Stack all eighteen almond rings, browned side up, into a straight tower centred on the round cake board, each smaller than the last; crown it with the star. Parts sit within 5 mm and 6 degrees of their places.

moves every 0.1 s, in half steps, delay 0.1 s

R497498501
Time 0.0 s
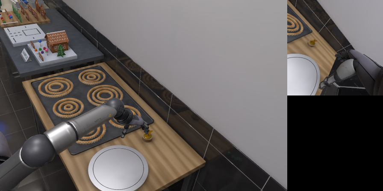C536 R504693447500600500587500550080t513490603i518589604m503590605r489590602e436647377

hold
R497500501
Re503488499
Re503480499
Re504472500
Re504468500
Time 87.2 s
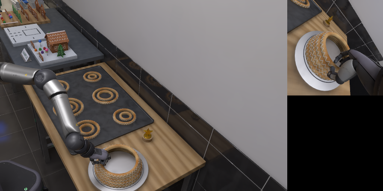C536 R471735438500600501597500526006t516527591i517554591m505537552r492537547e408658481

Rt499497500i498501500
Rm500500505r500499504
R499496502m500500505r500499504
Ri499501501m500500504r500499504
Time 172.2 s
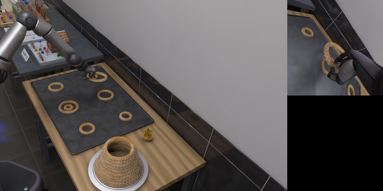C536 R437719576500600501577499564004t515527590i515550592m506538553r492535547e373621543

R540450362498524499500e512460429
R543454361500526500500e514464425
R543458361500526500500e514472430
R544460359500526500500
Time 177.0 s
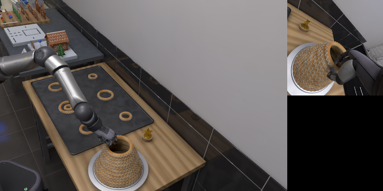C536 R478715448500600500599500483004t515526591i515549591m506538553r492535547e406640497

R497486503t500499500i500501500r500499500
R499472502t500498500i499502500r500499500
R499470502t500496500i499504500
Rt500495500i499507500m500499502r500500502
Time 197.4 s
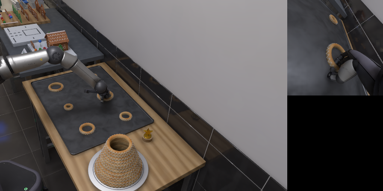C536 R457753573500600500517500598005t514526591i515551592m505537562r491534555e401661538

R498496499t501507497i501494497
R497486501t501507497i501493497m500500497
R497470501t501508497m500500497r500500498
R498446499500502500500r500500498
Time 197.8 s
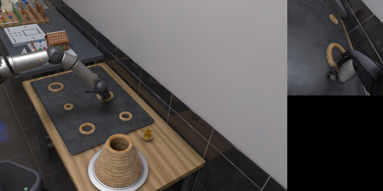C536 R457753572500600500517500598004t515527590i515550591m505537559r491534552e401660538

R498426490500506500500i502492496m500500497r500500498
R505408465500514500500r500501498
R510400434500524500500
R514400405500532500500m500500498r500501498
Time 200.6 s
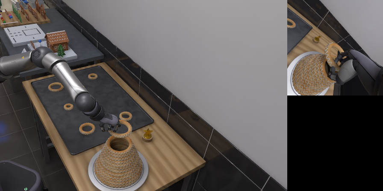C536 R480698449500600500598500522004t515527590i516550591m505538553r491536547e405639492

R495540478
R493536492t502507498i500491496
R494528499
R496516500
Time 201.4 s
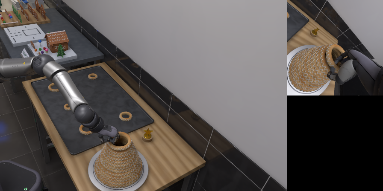C536 R480706443500600500599500517004t516526591i515549592m505538553r491536547e407644488

hold
hold
R498498504
R498498505
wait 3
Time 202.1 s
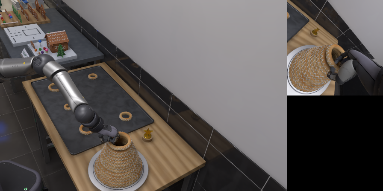C536 R480707444500600500599500517004t516526591i515549592m505538553r491536547e407644488

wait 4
R498504504
R498508504
R498510504
hold
hold
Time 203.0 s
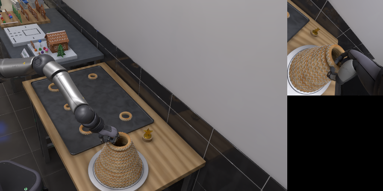C536 R480708444500600500599500517004t516526591i515549592m505538553r491536547e407644488

hold
hold
R497500503t500504498i501496498
R497498503t500501500i500499500
R497486503t500498500i500502500
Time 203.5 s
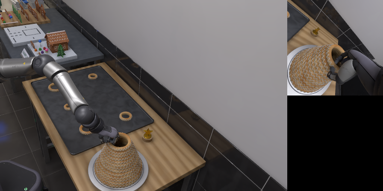C536 R480708444500600500599500517004t516526591i515549592m505538553r491536547e407645488

R499472502t500497500i500503500
R499472502t500496500i500504499
R499480502i499506500m500499502r500499502
Rt499498500m500500505r500499504
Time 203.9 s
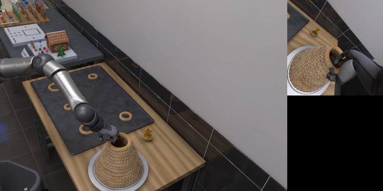C536 R480706444500600500599500517009t515523591i515552592m505538553r491536547e407644488

Rm500500505r500498505
Rm500500505r500499505
Rt499500500m500500504r500499504
R497496503m500499504
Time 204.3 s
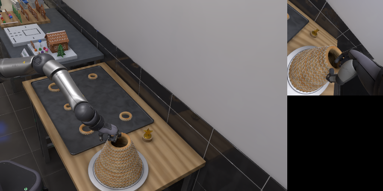C536 R480705444500600500599500517013t515522591i514557592m505537558r491534552e407643489

R497484507
R493470516r500500501
R485468544500494500500
R477474575500484500500
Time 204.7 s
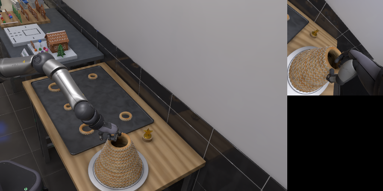C536 R480703445500600500599500517012t514521591i514557592m505536562r491533555e406642490

R469486609500474500500
R461494631500468500500
R457498643500466500500
R455500649500464500500
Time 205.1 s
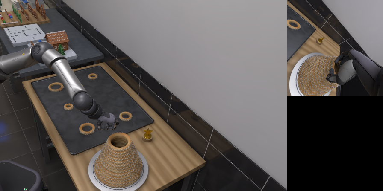C536 R476700459500600500596500528012t514521591i514557592m505536562r491533555e404634499

R455502649502462501500
R454504650502462501500
R453504648502462501500e459464563
R450506646499464502500e455466561
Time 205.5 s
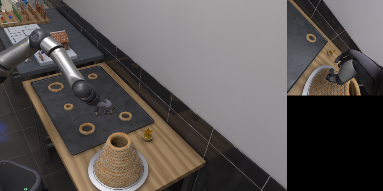C536 R469700482501600500589499546012t514521591i514557592m505536562r491533555e398626512

R444508644499464502500
R439512641500464500500
R433516639502462501500
R428520635502462501500
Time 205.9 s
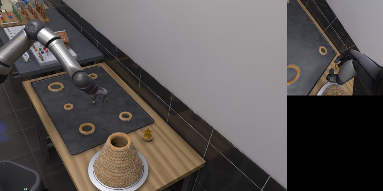C536 R461702505501600500578500563012t514521591i514557592m505536562r491533555e390621522

R422526629500462500500
R417530625500462500500
R411534620500464500500
R404536615499464502500e458490534
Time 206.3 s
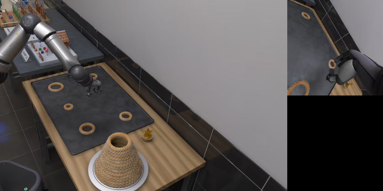C536 R450706526501600500563500578012t514521591i514557592m505536562r491533555e382618530

R401540609501464503500e460492530
R396544604502462501500
R392548598500462500500
R389552595500462500500
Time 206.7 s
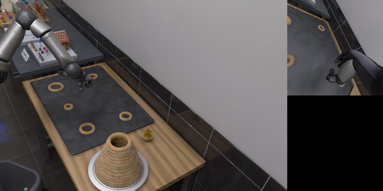C536 R435712544500600500546500589012t514521591i514557592m505536562r491533555e376617536

R387554590500464500500
R385554584500464500500
R384556582502464501500
R382556581502462501500
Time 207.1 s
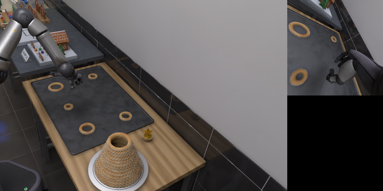C536 R417721559501600500527500596012t514521591i514557592m505536562r491533555e370618542

R382558581502462501500
R381558580500464500500
R383560579500464500500
R387562576500464500500
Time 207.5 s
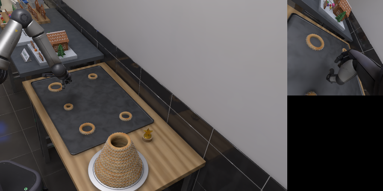C536 R399730572501600500507500600012t514521591i514557592m505536562r491533555e364622550

R402566566499468502500
R422568551499472502500
R449562534
R469550519502490501500
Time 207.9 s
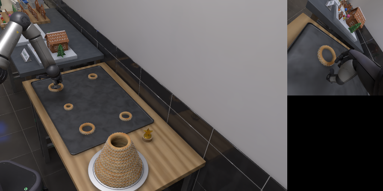C536 R383741583500600499489501599012t514521591i514557592m505536562r491533555e359629558

R485532509e497532521
hold
hold
hold
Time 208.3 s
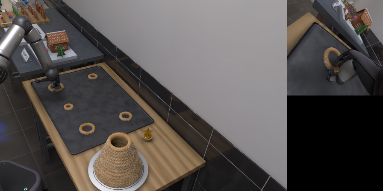C536 R379747585500600500484500599012t514521591i514557592m505536562r491533555e358635561

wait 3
R499500497
hold
hold
R499498497
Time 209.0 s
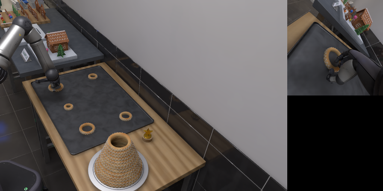C536 R379748585500600500484500599012t514521591i514557592m505536562r491533555e358636562

hold
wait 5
R499516502
R498530504
R498536504
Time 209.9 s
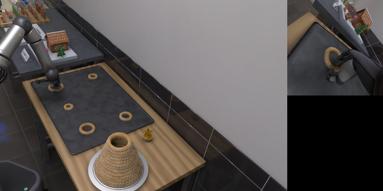C536 R380748585500600500484500599012t514521591i514557592m505536562r491533555e359636562

R498532504
hold
R498510499
hold
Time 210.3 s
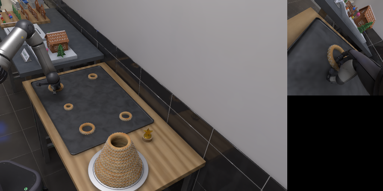C536 R380753586500600500484500599012t514521591i514557592m505536562r491533555e360641564

R498502499498500499500
hold
R498502499
Rt501501500
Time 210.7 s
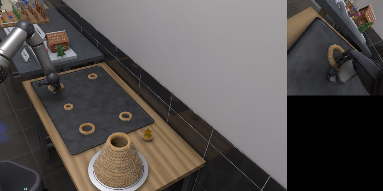C536 R380753586500600500484500599012t514522591i514557591m505536562r491533555e360641564

Rt501504500i501496501
Rt501505500
Rt500504500i500495501
Ri500495500
Ri500497500
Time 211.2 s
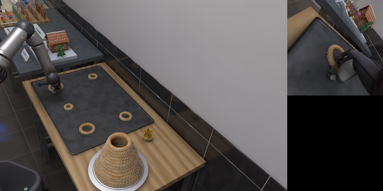C536 R380753586500600500484500599006t515526591i515553591m505536562r491533555e360641564

Rt500499499i500499499
Rt501502498i501496498m500500498r500501498
Rt501506497i501494497m500500497r500500497
R499498497
R499488497t500507497i501493497m500500497r500500498
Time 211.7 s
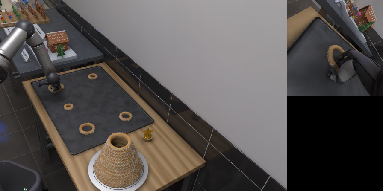C536 R380754586500600500484500599005t515526590i515551591m505536561r491534554e360641564

R499474497r500500498
R501450498500504500500m500500497r500500498
R508428493501508498500i501492497r500500498
R533414475501516498500
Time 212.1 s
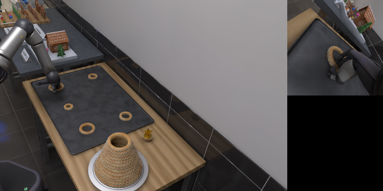C536 R380751585500600500485500599004t515527589i515551591m505536557r491534551e359638563

R562410455500524500500t500507498m500500497r500501498
R584416439500530500500e527436444
R597422430500534500500e533444442
R602428425500534500500i502491495m500501499r500501498e534452443
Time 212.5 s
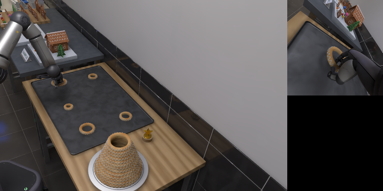C536 R388737580501600500496500600004t515527590i515550592m505536554r491535549e360627555

R605430422500534500500e534456443
R605430422500534500500
R605432422500534500500
R605432422500534500500
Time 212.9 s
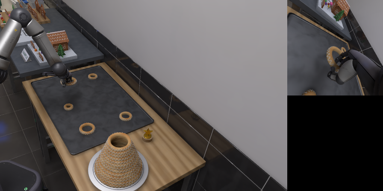C536 R405726568500600500514500599004t515527590i515550592m505537553r491536547e366619546

R606432420500534500500
R605434418500534500500
R602436414498536499500
R599438411498536499500
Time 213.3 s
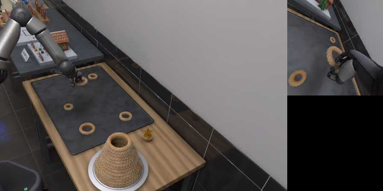C536 R422716556500600500532500595004t515527590i515550592m505537553r491536547e370615538

R597440406498536499500
R594444402500534500500
R592448397501534498500
R589454391499534497500
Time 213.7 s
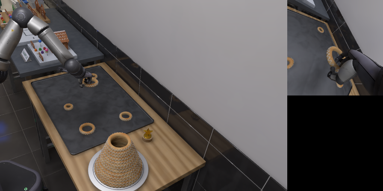C536 R438706541500600500550500586004t515527590i515550592m505537553r491536547e375614533

R584458386498534499500
R579462382498534499500
R575466378500534500500
R568472373500534500500
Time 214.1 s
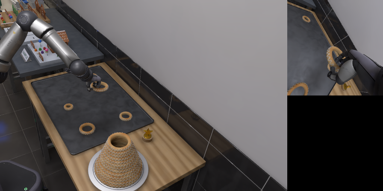C536 R452699524500600500565500576004t515527590i515550592m505537553r491536547e381616528

R564478369500534500500e550522443
R558484366498534499500e549524441
R553488364499536497500
R549492362499536497500
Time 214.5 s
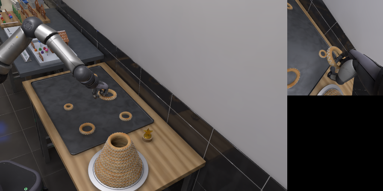C536 R463696503499600500578501562004t515527590i515550592m505537553r491536547e389619520

R545496360498534499500
R542498359498534499500
R540500358500534500500
R539500360500534500500t500506498i501491494r500501500
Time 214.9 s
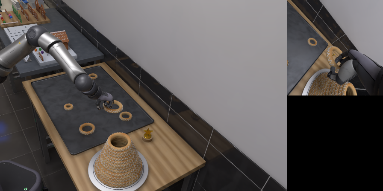C536 R471695481500600500589501546004t515527590i515550592m505537553r491536547e397625510

R539500364498534499500
R535500373498532499500e530556419
R532502385499528497500e527562426
R526510404499524497500e526566437
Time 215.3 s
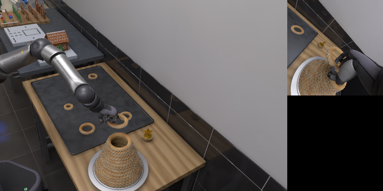C536 R478695459499600500596501529004t515527590i515550592m505537553r491536547e403633498

R521520424498518499500
R511530452498512499500
R500538476
R493536490
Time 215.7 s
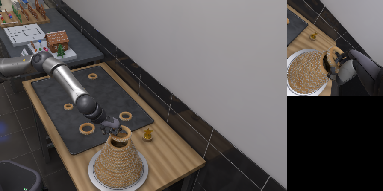C536 R482698445499600500598501518004t515527590i515550592m505537553r491536547e406643489

R494528499
R495516502
hold
R497502501
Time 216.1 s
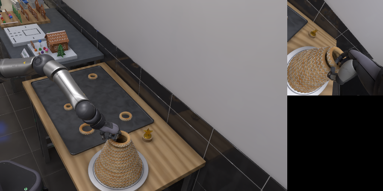C536 R481703444500600500599500517004t515527590i515550592m505537553r491536547e407644488

hold
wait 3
R498498505
hold
hold
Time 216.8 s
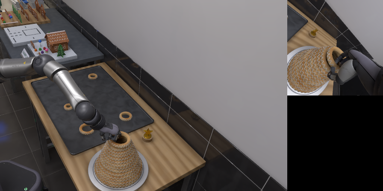C536 R481703444500600500599500517004t515527590i515550592m505537553r491536547e407645488

hold
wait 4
R496504505
R494510508
R494510508
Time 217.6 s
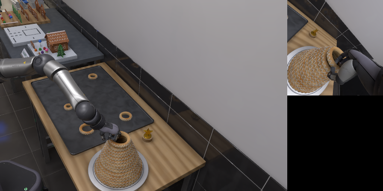C536 R481704444500600499599500517004t515527590i515550592m505537553r491536547e407644489

hold
hold
hold
R497500501t500505499i501493496
R499498502t500502500i500498499
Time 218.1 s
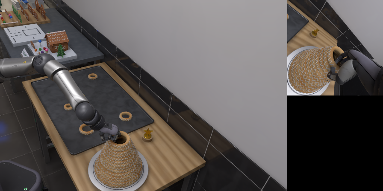C536 R481705445500600499599500517004t515527590i515550591m505537553r491536547e407644489

R499486502t500499500i500501500
R499472502t500498500i500502500
R497472501t500496500i500503500
Rt500496500i500504500
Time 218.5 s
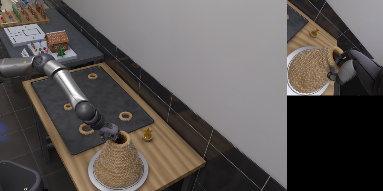C536 R481704445500600500599500517006t515525591i515551592m505537553r491536547e407644489

Rt499498500i499505500m500499504r500499504
Rm500499506r500498505
Rm500499506r500498506
Rm500500505r500499504
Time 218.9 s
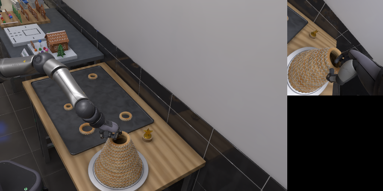C536 R481702445500600499599500517011t514522591i514556592m505536557r491535550e407643490

R497496503r500499503
R495484506m500501502
R490472513r500500501
R474468532
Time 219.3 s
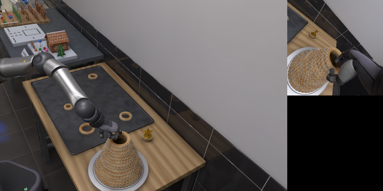C536 R481701445500600500599500517012t514522591i514557592m505536561r491534555e407643490

R455474556
R437488581e468428580
R423500599
R416512609
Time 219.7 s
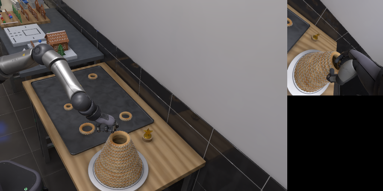C536 R475697451501600499599500516012t514522591i514557592m505537562r491534555e404635498

R412524612
R414540608501498503500
R416554603
R422568596
